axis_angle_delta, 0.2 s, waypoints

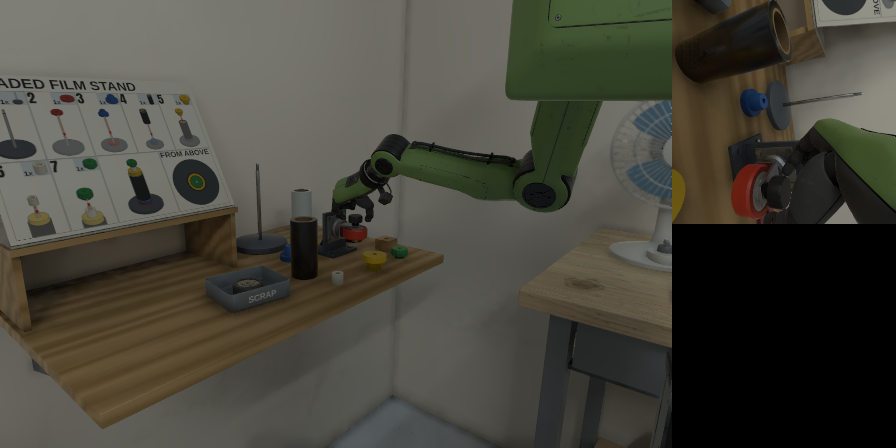R 535 -424 1001, 14 -63 -76, 98 22 0, 29, tips 15 17 124, 15 77 125, 6 44 74, -10 40 66. Base. Camera 36 536 1257, 48 -84 -25, -87 -50 0

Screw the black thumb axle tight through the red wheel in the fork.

position: -0.1 -0.1 0.0; rotation: 0.74 -0.39 -0.55 0.1; gripper: 2.7; thumb: 0.0 0.2 0.0; index: 0.0 -0.2 0.0; middle: 0.0 0.0 0.0; ring: 0.0 0.0 0.0
base: 0.0 0.0 0.0
